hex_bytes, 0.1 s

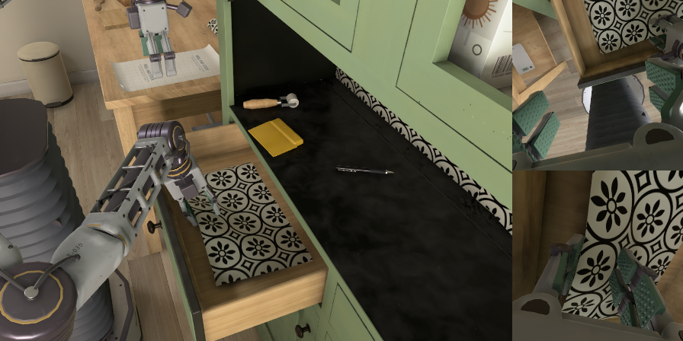R -126 711 706, 26 96 11, 89 -28 35, 46. L -221 428 891, 0 100 0, 37 0 -93, 112. Camera 1490, 0 64 77, 100 0 0

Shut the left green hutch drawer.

8017D57D289B7FC7FD97D800800800800800800000
